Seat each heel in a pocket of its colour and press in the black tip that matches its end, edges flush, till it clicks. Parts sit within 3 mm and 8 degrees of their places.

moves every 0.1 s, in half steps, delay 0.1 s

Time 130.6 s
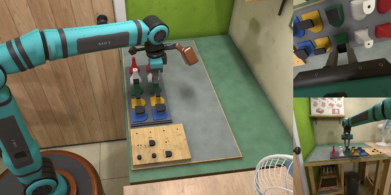C545 R502684463500600500490500599035

hold
hold
hold
R498474494
R497452484502500500497
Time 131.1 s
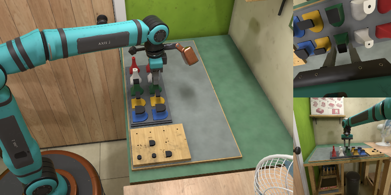C545 R502683463500600500490500599035

R495446450
R493462415
R492486387
R491500377
R489512373
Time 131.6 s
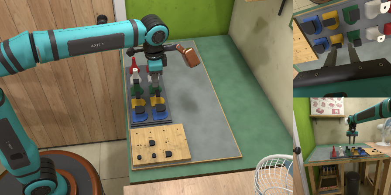C545 R501676445500600501490499599032

R489518373
R491522373
R491526373
R491528373
R489530375
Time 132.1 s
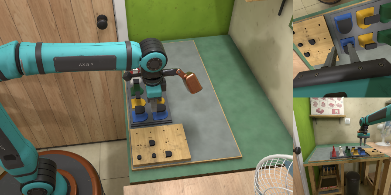C545 R499681416500600502490498599032

R491532381
R490536389
R493538415
R495536444
R498524472
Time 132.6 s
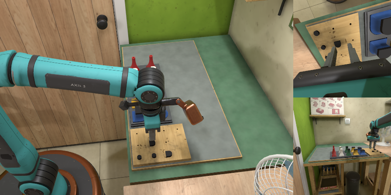C545 R497688395500600502490498599032

hold
hold
hold
R498510500
R498522500
R498528500
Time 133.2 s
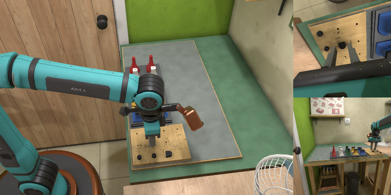C545 R497692393500600501490499599032

R498522500
R498512500
hold
hold
R498498502500500500468
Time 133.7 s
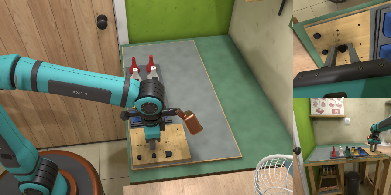C545 R497696393500600501490499599032

hold
hold
R498498500
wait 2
R498474500
R498450504
